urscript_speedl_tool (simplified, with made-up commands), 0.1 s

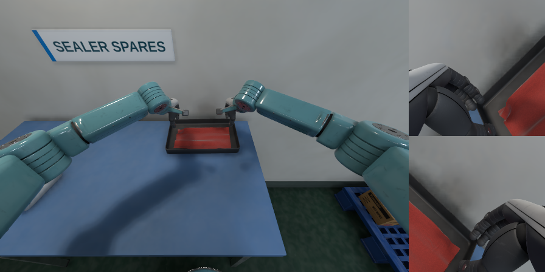R 106 425 507, 0 100 8, -7 -8 99, 35, tips 15 22 124, 21 71 125, 4 72 125. L -123 424 499, 0 100 9, -4 9 -100, 34, tips 15 -22 124, 21 -72 126, 4 -71 126. Base. Head 0 46. Camera 1346, 0 72 70, 100 0 0

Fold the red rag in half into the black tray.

right: speedl(in_tool([-0.021, -0.052, -0.044, 0.07, 0.01, -0.01]), a=5)
right: rq_move(164)
right: set_thumb([0.000, 0.000, 0.000])
right: set_index([0.000, 0.000, 0.000])
right: set_middle([0.000, 0.000, 0.000])
left: speedl(in_tool([-0.018, 0.042, -0.040, -0.06, 0.00, -0.01]), a=5)
left: rq_move(165)
left: set_thumb([0.000, 0.000, 0.000])
left: set_index([0.000, 0.000, 0.000])
left: set_middle([0.000, 0.000, 0.000])
set_base([0.000, 0.000, 0.00])
set_head([0.00, 0.00])
